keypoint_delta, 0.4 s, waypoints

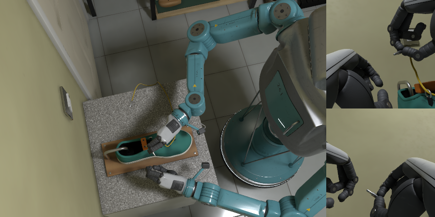R -65 1219 259, -68 57 -46, -32 -80 -51, 0, tips 17 39 106, 19 52 108, 7 45 62. L -65 1279 216, -73 43 54, 61 76 23, 1, tips 17 -36 106, 18 -59 108, 6 -44 74. Base. Camera 1400, -1 95 32, 100 2 0

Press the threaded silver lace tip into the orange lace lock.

R502513506480484507490480495t503517489i503484488m500500500 L499511507490490497497496499t500499500i500500500m500500500 B500501500
